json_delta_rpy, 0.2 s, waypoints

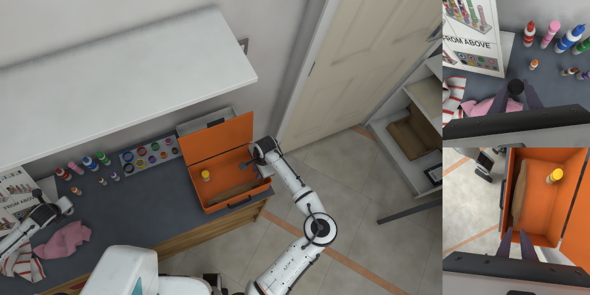R 529 -336 157, 0 0 -100, 92 39 -1, 21. L 403 458 84, 28 25 -93, 67 -74 0, 38. Base. Camera 146 -194 1281, 40 0 -91, 0 -100 -1

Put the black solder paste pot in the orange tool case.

{"right": {"position": {"x": 0.0, "y": -0.5, "z": 0.0}, "rotation": {"roll": 0.0, "pitch": 0.0, "yaw": 0.2}}, "left": {"position": {"x": -10.1, "y": -30.0, "z": 30.0}, "rotation": {"roll": 0.1, "pitch": 0.1, "yaw": 0.9}, "grip": 0.26}}
